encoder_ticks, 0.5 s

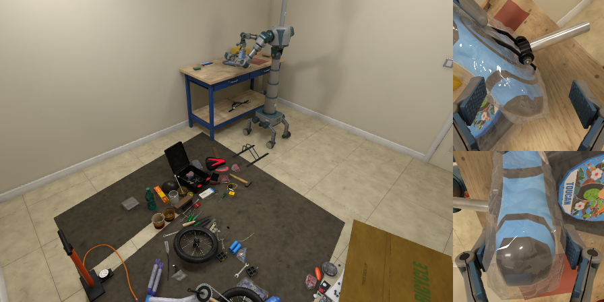R joints 67 1 -69 73 60 -102 -21, 509 62 1080, 2 -2 -100, 100 -8 2, 76. L joints 20 28 -12 84 96 -90 58, 463 166 1025, -6 -91 -42, -73 32 -60, 96. Torso joints 547. Base. Camera -1806 2522 1966, 58 -56 -59, -68 -73 2
2814,2058,1264,2881,2728,888,1811,76,2278,2366,1911,3000,3135,1025,2707,96,547,0,0,2048

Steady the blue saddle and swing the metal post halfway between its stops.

2815,2060,1263,2891,2724,887,1817,67,2202,2376,1924,3099,3101,1068,2499,61,547,0,0,2048
